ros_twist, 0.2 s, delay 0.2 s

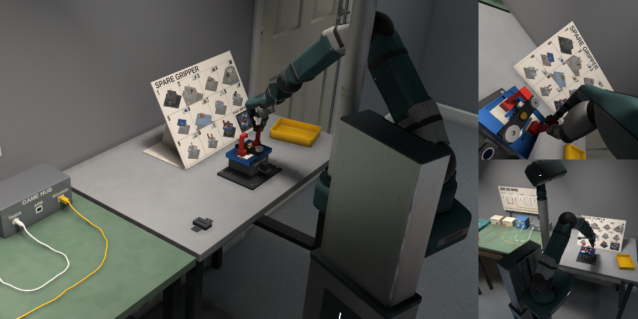R 36 638 152, 18 10 -98, -28 96 5, 3, tips 15 33 125, 16 57 126, 7 45 64. Base. Camera -1063 -760 1017, 52 70 -49, 82 -57 6

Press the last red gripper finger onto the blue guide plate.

twist: {linear: {x: -0.001, y: -0.001, z: 0.005}, angular: {x: 0.00, y: 0.00, z: 0.00}}
gripper: {position: 0.000}
thumb: {thumb_x: 0.000, thumb_y: 0.021, thumb_z: -0.006}
index: {index_x: 0.001, index_y: -0.028, index_z: -0.013}
middle: {middle_x: 0.000, middle_y: 0.000, middle_z: 0.000}
cmd_vel: {linear: {x: 0.000, y: 0.000}, angular: {z: 0.00}}
